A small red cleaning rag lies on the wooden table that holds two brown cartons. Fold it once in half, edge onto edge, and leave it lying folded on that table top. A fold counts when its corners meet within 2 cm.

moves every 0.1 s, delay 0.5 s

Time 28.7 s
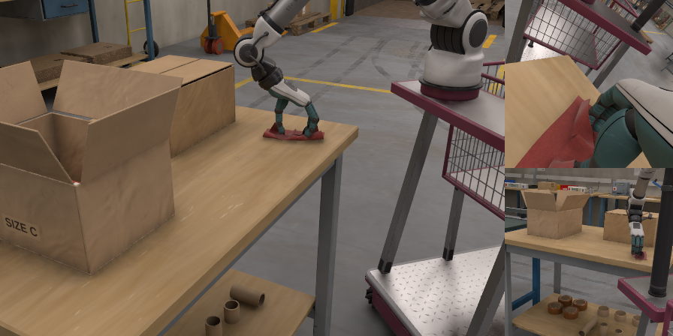C524 R529616569500600500600500492050t515513625i521579626m504579626r488578622e570501571

R503501510500502499500t499493503i500500501r500492500
R504501509500502499500t499493503i500501502m500498501r500494500
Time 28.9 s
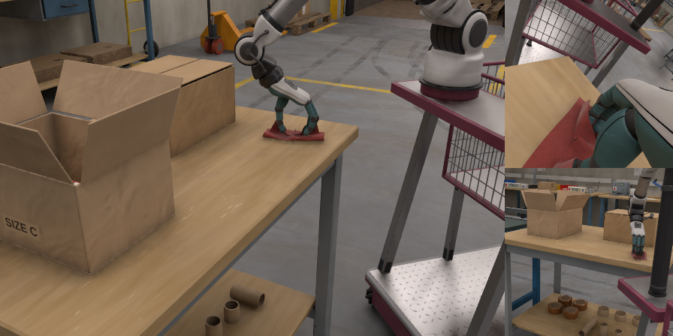C524 R529616571500600500599500490042t515519624i521575625m504577625r488575622e571500572

R503501508499502499500t499494502m500498501r500495500
hold
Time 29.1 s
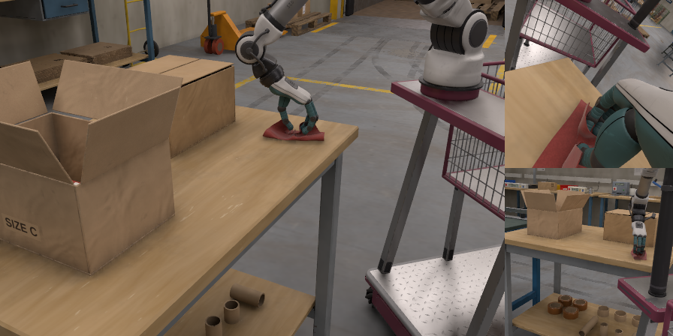C524 R529616572500600500599500487015t517538620i521564623m504570624r488572622e571500573

Rm500498500r500497500
Rr500497500
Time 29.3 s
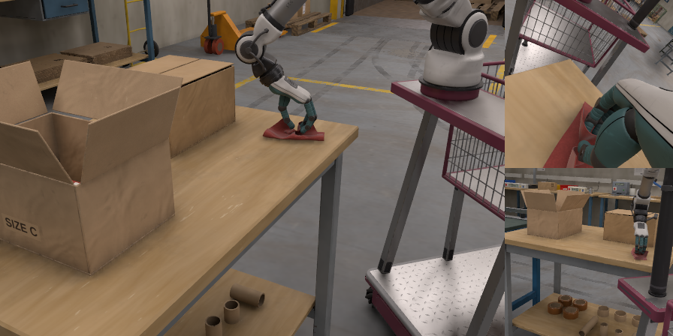C524 R529616575501600500599499486013t517537621i521563623m504567624r488568622e570500574

Rt500499500m500499500
Rt500498500
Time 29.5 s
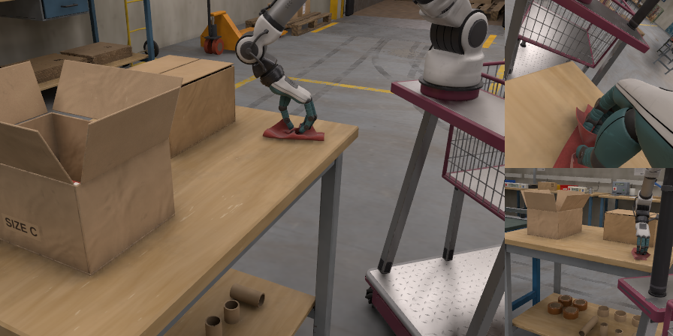C524 R530617577501600500599499484017t516533623i521564624m504566624r488564622e570500575

hold
R501499501
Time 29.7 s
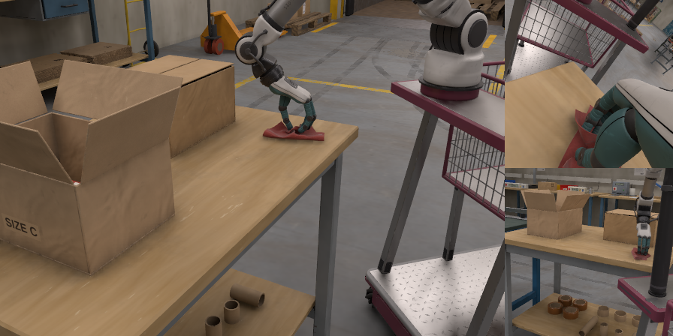C524 R530617577502600499599498484019t515531623i521564625m504565625r488561622e569500576

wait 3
R500499500499501502500t500497501i500502501m500502501r499503500
R500500501497501503500t500489501i500511501m500511501r499512501
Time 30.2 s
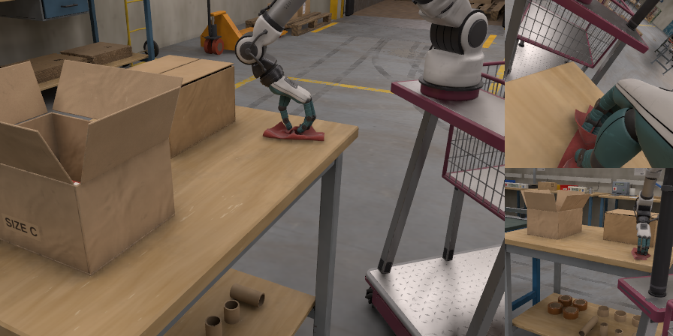C524 R530617577502600499599498484020t515529624i521564625m504564625r488559622e569500576

R500501502496501502500t500481501i500520501m500520501r500525501
R500501501496501501500t500480500i500521500m500516500r501521500
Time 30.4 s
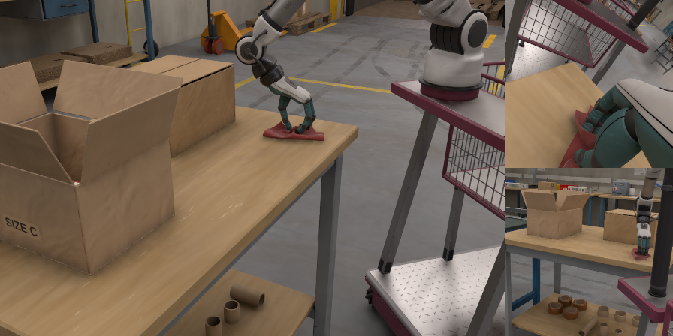C524 R530617578502600499599498484020t515529624i521564625m504564625r488559622e569500576

R500501500497501500500i500514499m500515499
R500501500498501499500m500508499r500509499
R500501500499502499500
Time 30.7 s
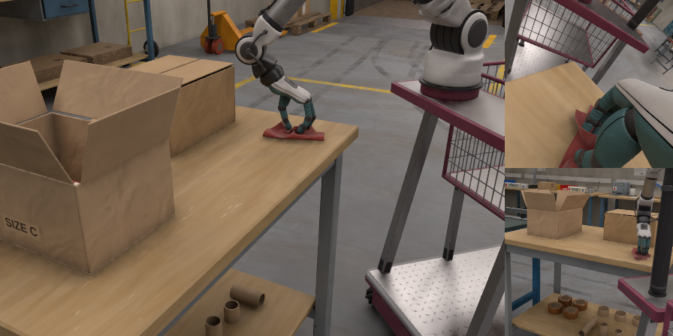C524 R530617577501600499599499483021t515528624i521564625m504564625r488559622e569499576

R500500499500503500500
R500500499500504500500t500498500
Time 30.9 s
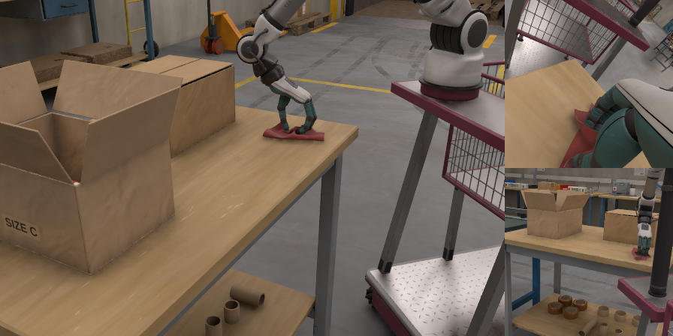C524 R530618578499600496598500482040t515519625i521574626m504574626r487571623e569499577

R501500499500504500500
R501500499500503500500t501497500
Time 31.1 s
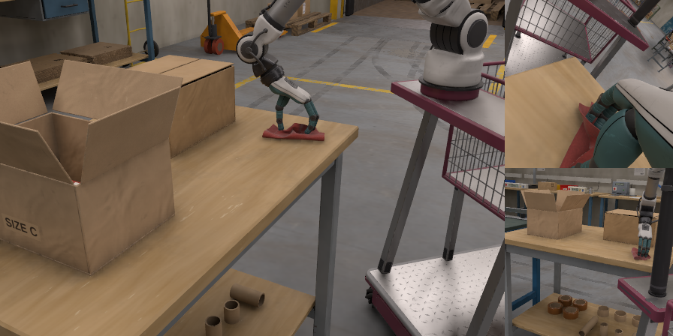C524 R529618578499600493598500482062t515508624i521586626m504583626r488583622e568499578

R501500499500503500500i500501500
R500500499500503499500
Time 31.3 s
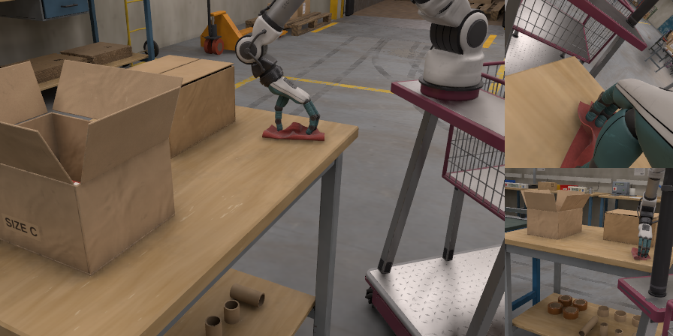C524 R529618578500600493598499480066t515507624i521587625m504588625r488587622e568499579

R500500499500503499500
hold
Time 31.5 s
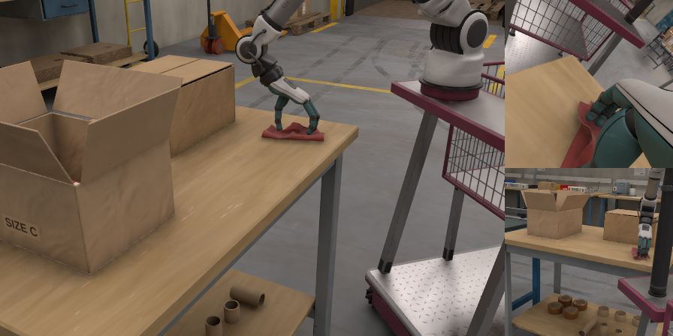C524 R529618577499600493597499478066t515507624i521588625m504588625r488589622e568499579

hold
hold
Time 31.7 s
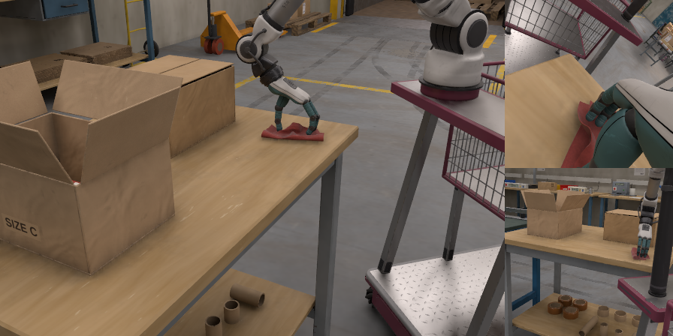C524 R529619577499600493597499475067t514506624i521588625m504588625r488589622e568499579

R501500499500502500500t501485500i500511500m500511500r500511500
R501500498501503500500t502479497i500515499m500516500r500513500
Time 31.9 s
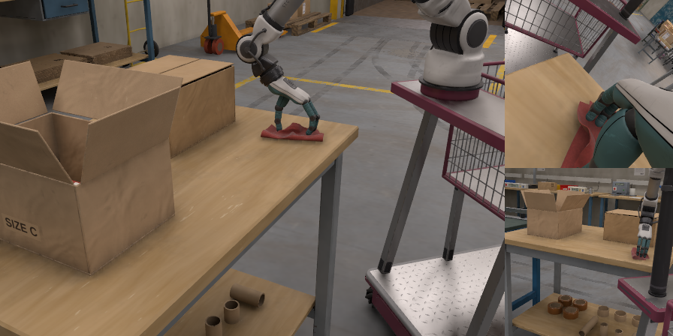C524 R529619577499600493596499473068t514506624i521588625m504588625r488589622e568499579

R501500497501503500500t502479495i500513499
R501500497500503500500r500507500
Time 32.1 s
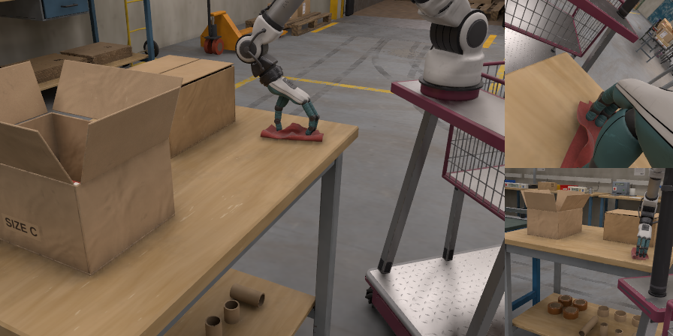C524 R529618577499600493596499472068t515506624i521588625m504588625r488589622e568499579

R501500498500503500500t500496499i500503500m500503500r500504500
R501499498500503500500t499504502i500501500m500502500
R502499497500503500500t499506503
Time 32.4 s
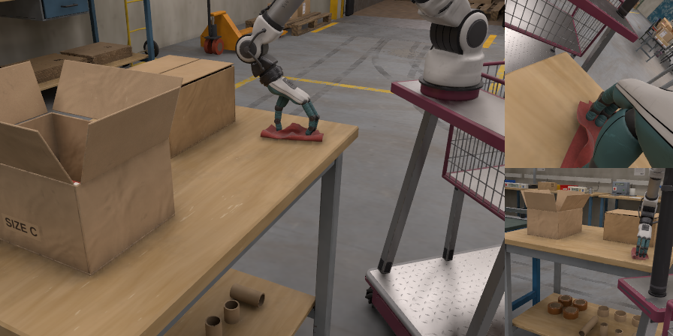C524 R529618577499600493596499471073t515503625i521591625m504590625r488591622e568499579

R502499497500503501500t499506502
R501499498500503501500
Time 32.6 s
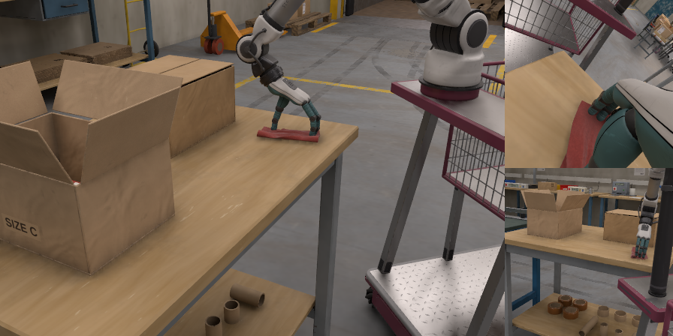C524 R529619576499600494595499469096t516488622i521602625m504602625r487601622e568499579

R501500498500502500500t499503501
Rt499502501i500499500
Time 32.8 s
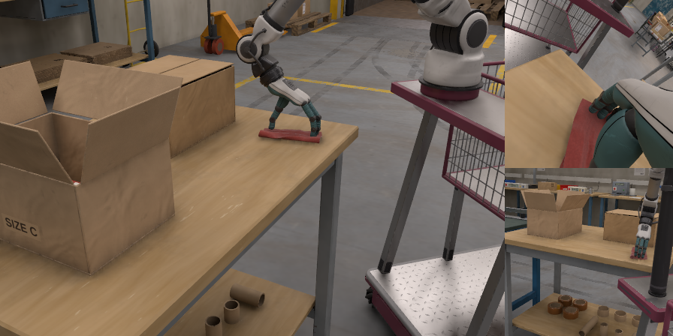C524 R529619576499600493594499467096t517483620i521604624m504604625r487604622e568499579

Rm500499500
Rt500503501
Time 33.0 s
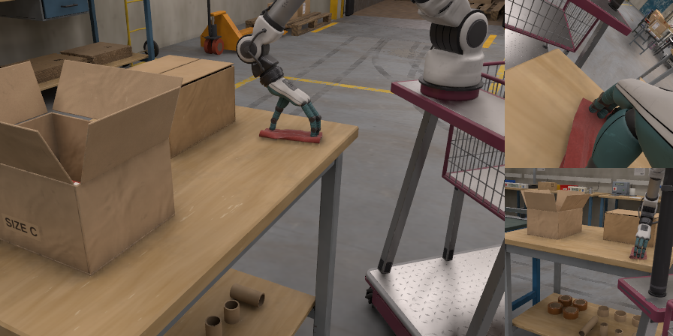C524 R529619575499600493594499465096t516486622i521604625m504605625r487604622e568499579

R501500499m500499501
R501498499m500499501
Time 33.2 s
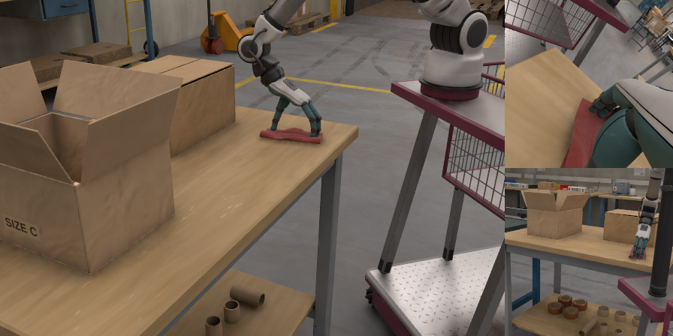C524 R529619575498600493593499463096t515489623i521605624m504605625r487604622e568498579

R501491499t499503501i500498501
R502483499500501500500i500499500m500499500
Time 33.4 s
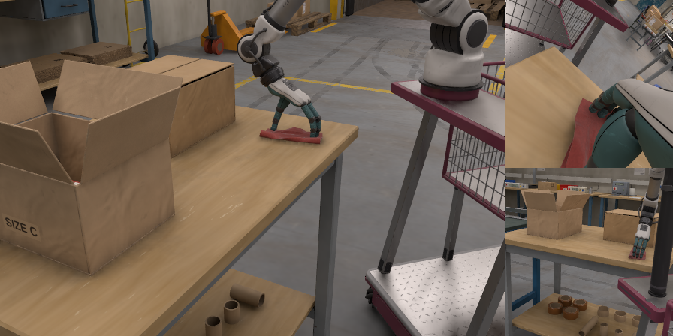C524 R529619575498600493592499462096t515488623i521604624m504606625r487604622e568499579

R509480494501502501500t499500500i500500501
R516485487502503502500t500498500i500501500
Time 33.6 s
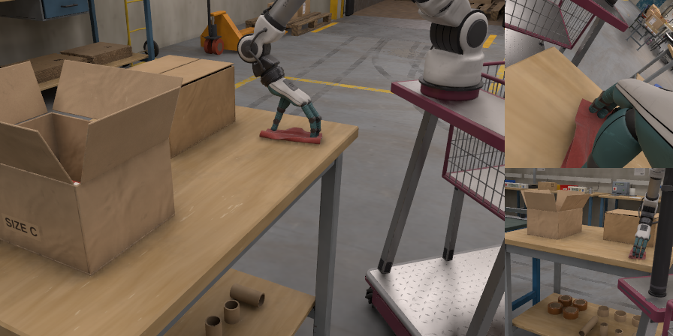C524 R529619575498600493592499462096t515489623i521604624m504605625r487604622e568498579

R525498479504504503500
R531512475505505504500
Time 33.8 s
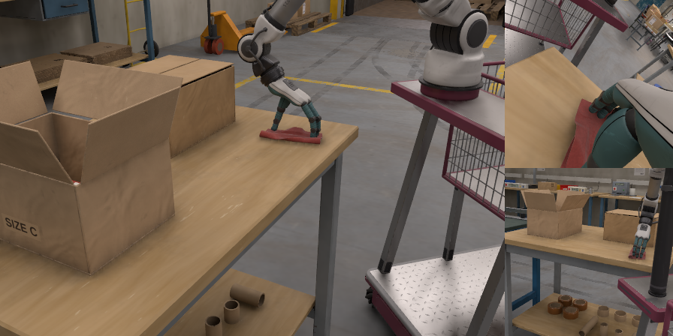C524 R529618575498600493592499462096t515490624i521604624m504605626r487604622e568498579

R535518472505506504500
R535519473504507504500
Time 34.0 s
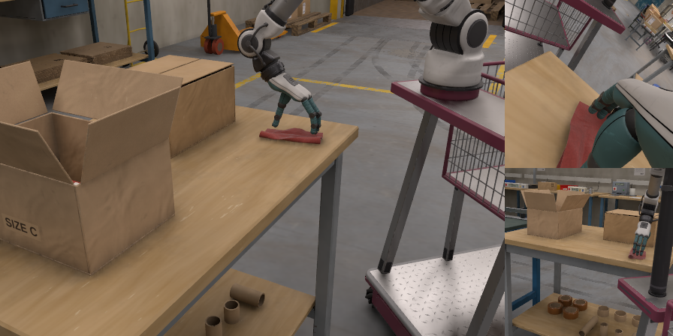C524 R530615574498600494592500461096t515492624i521602625m504604626r487604622e570496580

R535519473504507504500
R534523473505506505500m498509501
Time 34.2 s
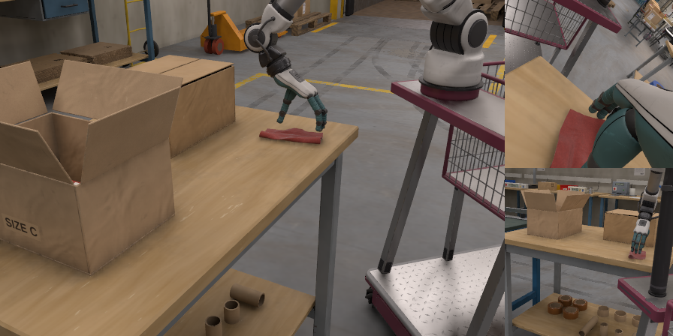C524 R533612571496600495591502459096t515491624i521604625m504604626r487604622e574493579

R529516477505505504500
R523514482503503501500t500511504
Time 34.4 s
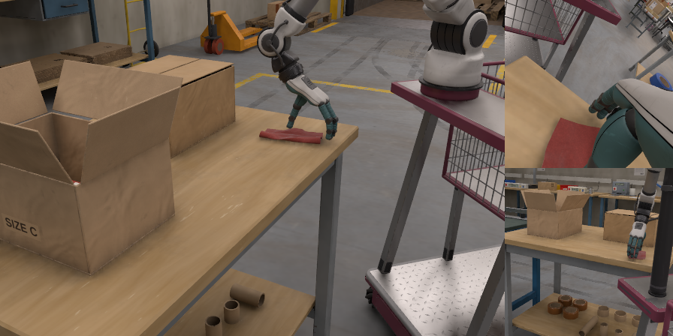C524 R540616566493600500589506455096t515490623i521604625m504604626r487604622e578491575

R514511490500502499500t501516506
Rt501522508
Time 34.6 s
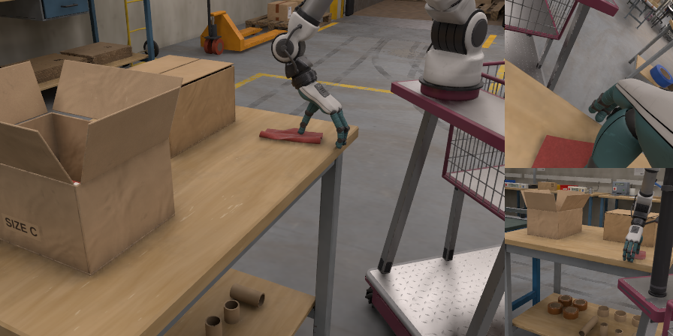C524 R547619560490600503586510451096t515490623i521604625m505600625r487604622e582489572

Rt501528511
Rt502533512
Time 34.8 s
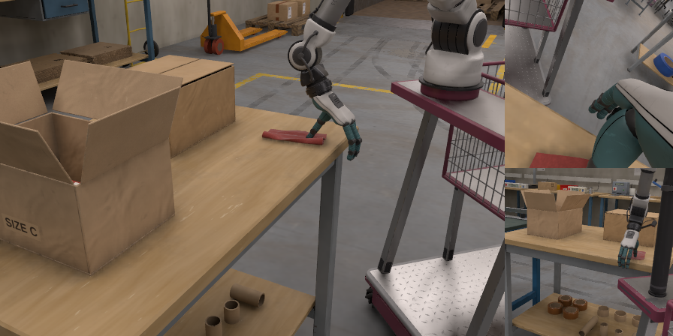C524 R554623555485599508583517447096t515479619i521604625m504604625r487604622e586488568

R502505500498499496500t502536512
R498502503t503540512
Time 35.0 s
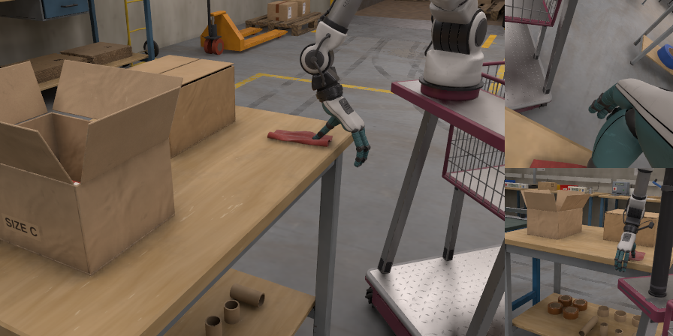C524 R557625552483598511582521446096t514473616i521604625m504604625r487604622e590488565

R493500506t503543512
R489499509t503543511
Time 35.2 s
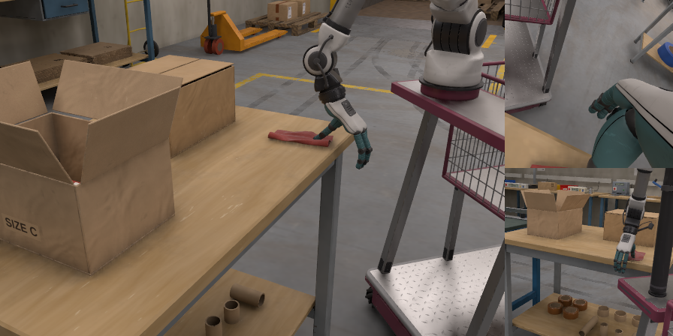C524 R558625552482598511581521446096t514472616i521604625m504604625r487604622e591488564

R488500511t503541508
R487500512t504536505
R488501511t504528503
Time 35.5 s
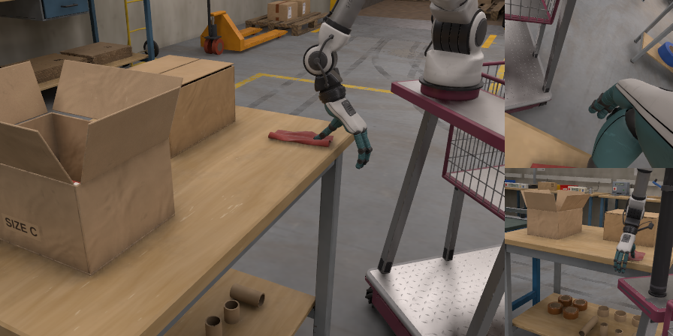C524 R558625552482598511581521446096t514473616i521604625m504604625r487604622e591488564

R491502509t505520502
R494500507t505511501
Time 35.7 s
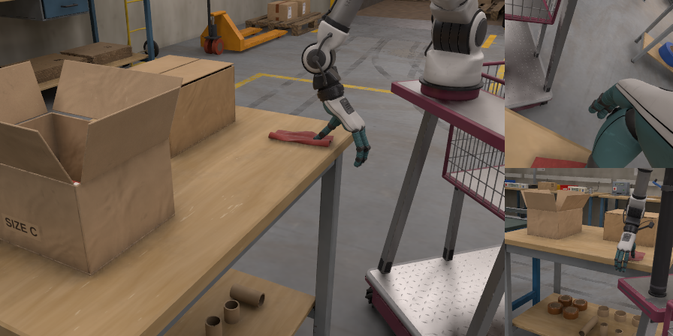C524 R556624553482598512581522446096t514480620i521604625m504604625r487604622e591487565

R497493504t506504501
R499482503t506498500
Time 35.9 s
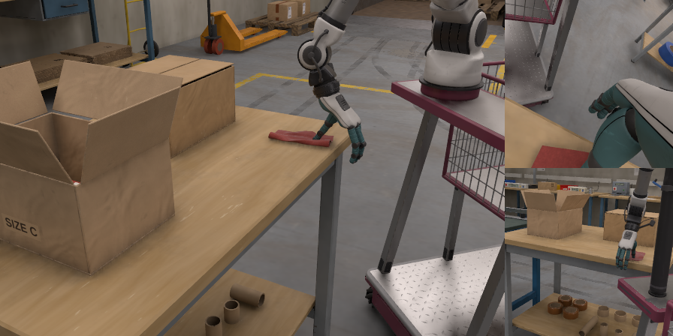C524 R553622555482598512581522446096t513493624i521604625m504604625r487604622e591487566

R499469502t504490499
R497461502t498481497
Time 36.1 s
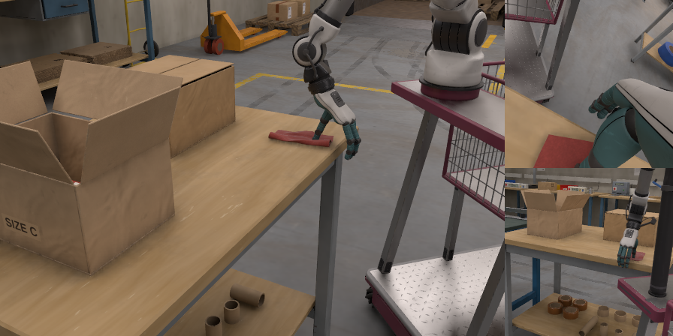C524 R551621557482598511581521446084t513505627i521604625m504604625r487604622e590487567

R488462503t497481497
R476467505t497486497
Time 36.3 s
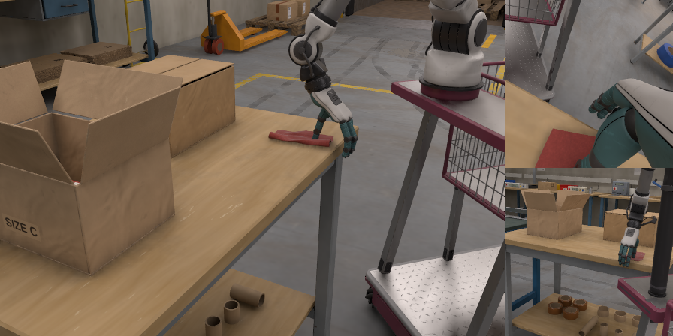C524 R549620558483598511582520446078t513511627i521604625m504604625r487604622e589487568

R468473507t498493498
R464475508
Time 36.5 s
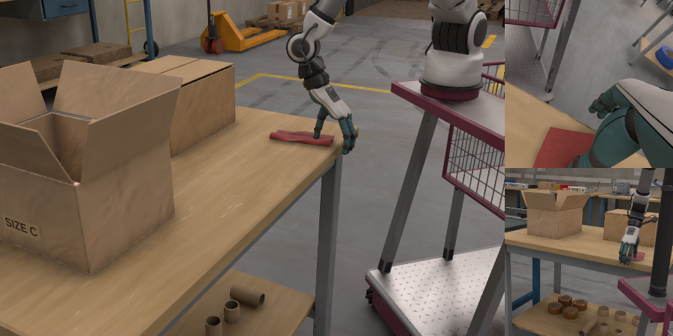C524 R549617558485598510582518446077t518512628i521604625m504604625r487604622e589486569

R465477508
R467478508
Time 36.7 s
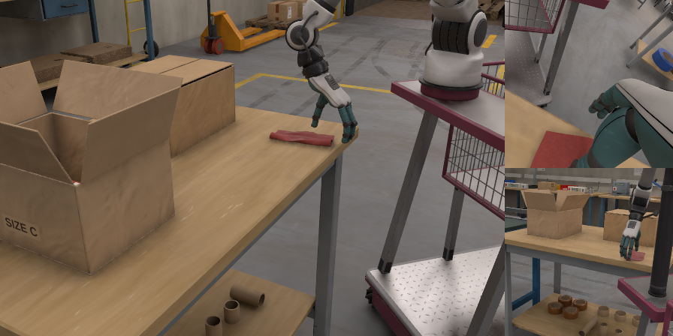C524 R549610559485598510582518446085t519504627i521604625m504604625r487604622e593482572

R473482506
R478485505
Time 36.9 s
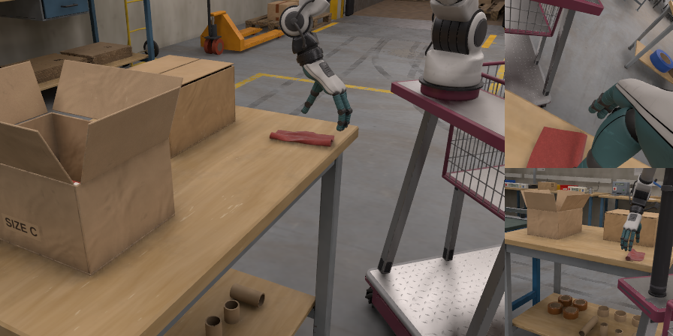C524 R544603560485598509582517446096t516492624i521604625m504604625r487604622e593480574

R488491502
hold
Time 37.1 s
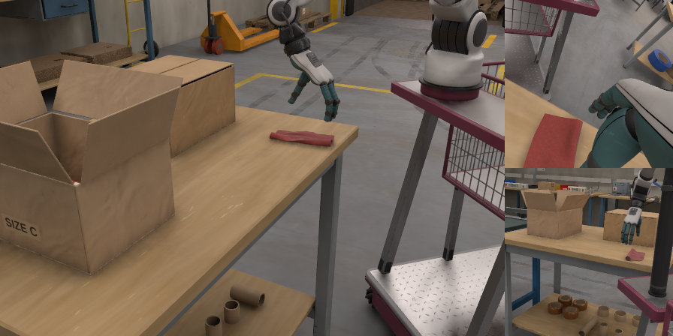C524 R536597561486599509582517446096t515490624i521604625m504604625r487604622e591481575

hold
hold
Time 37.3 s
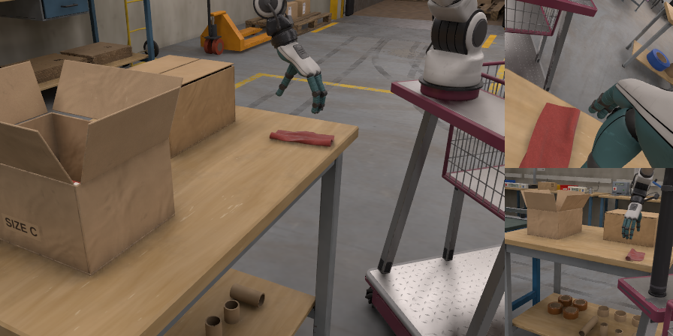C524 R529593563486599509582517446096t515490624i521604625m504604625r487604622e588482576

hold
hold
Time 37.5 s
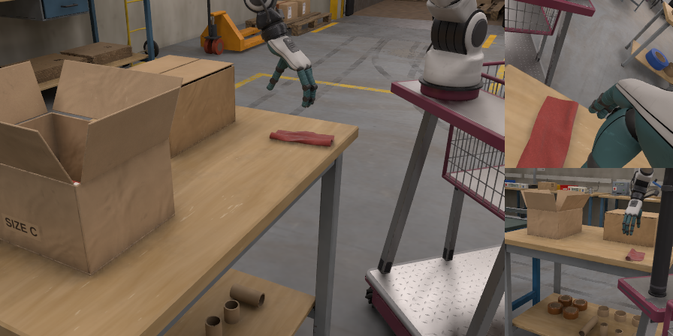C524 R524590564486599509582517446096t515489624i521604625m504604625r487604622e586484576

hold
hold
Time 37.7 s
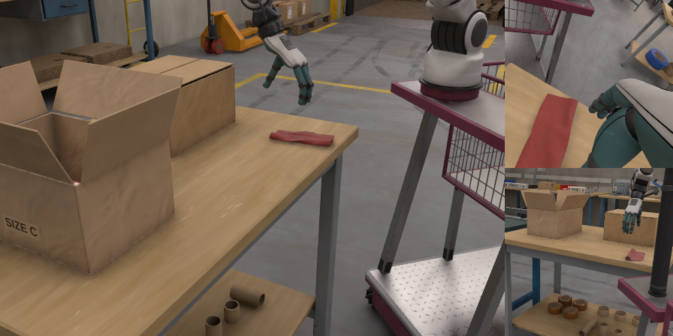C524 R522589564486599509582517446096t515489624i521604625m504604625r487604622e585484576

hold
hold
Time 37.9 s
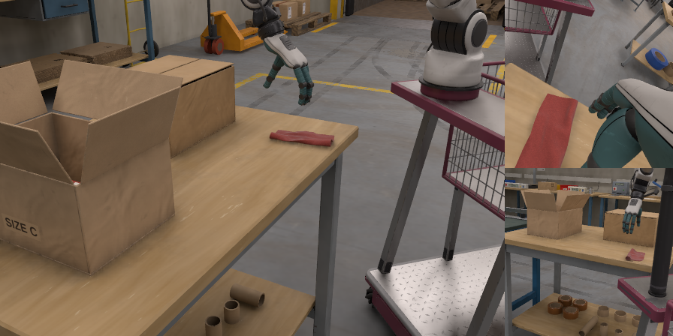C524 R522589564486599509582517446096t515489624i521604625m504604625r487604622e586484576

hold
hold
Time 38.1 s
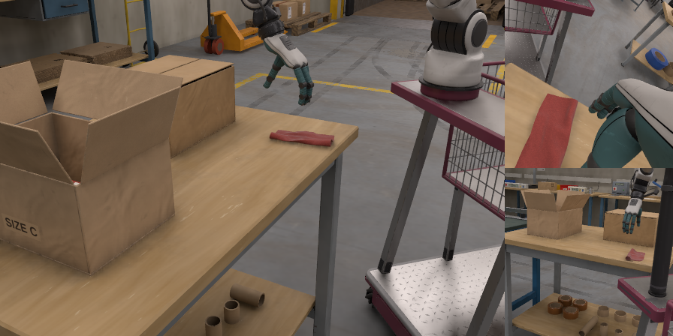C524 R522589564486599509582517446096t515489624i521604625m504604625r487604622e586484576

hold
hold
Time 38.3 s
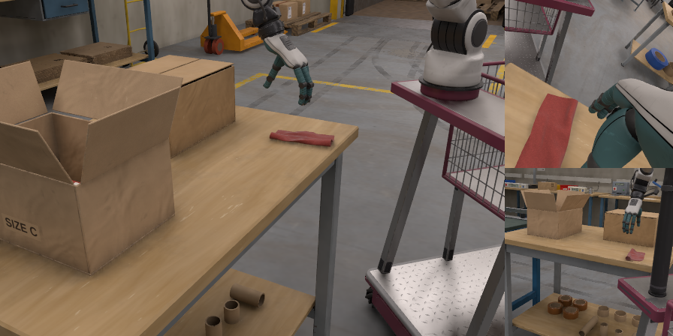C524 R522589564486599509582517446096t515489624i521604625m504604625r487604622e586484576

done
